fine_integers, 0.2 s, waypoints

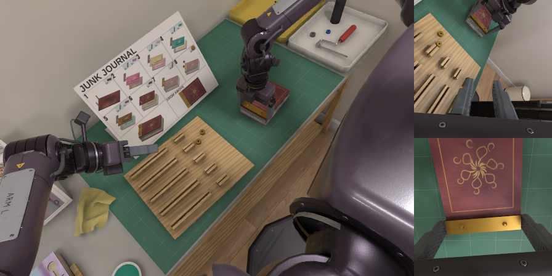R 437 -235 53, 1 1 -100, -100 1 -1, 105. L 496 133 250, -32 -76 -57, -71 -21 67, 26. Base. Camera 118 250 831, 41 -33 -85, -77 -63 -13
43748,-23463,5335,-22047,22207,67,10460,49564,13316,24968,19049,-10514,1267,2638,0,0,0

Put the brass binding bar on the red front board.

43760,-23449,5169,-22048,22206,64,9000,49572,13311,24965,19046,-10514,1279,2638,1,3,2
